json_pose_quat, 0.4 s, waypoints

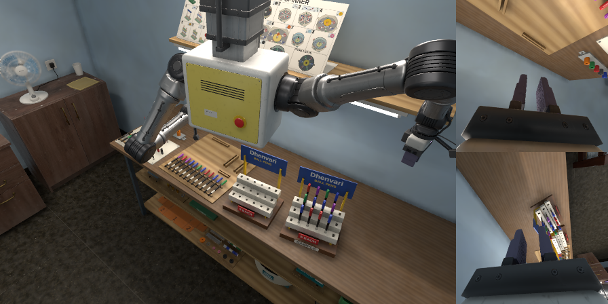R 130 -591 533, 0 0 -100, -94 33 0, 24. L 293 345 278, 63 1 -77, -19 97 -14, 21. Base. Camera -807 -414 1171, 68 37 -63, 48 -88 -1
{"right": {"position": [0.130, -0.591, 0.533], "rotation": [0.001, -0.580, 0.815, 0.000], "gripper": 0.024}, "left": {"position": [0.293, 0.345, 0.278], "rotation": [0.335, -0.113, 0.935, -0.035], "gripper": 0.021}, "base": [0.000, 0.000, 0.000]}

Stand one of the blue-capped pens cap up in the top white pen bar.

{"left": {"position": [0.285, 0.221, 0.234], "rotation": [0.154, -0.041, 0.975, -0.157]}}
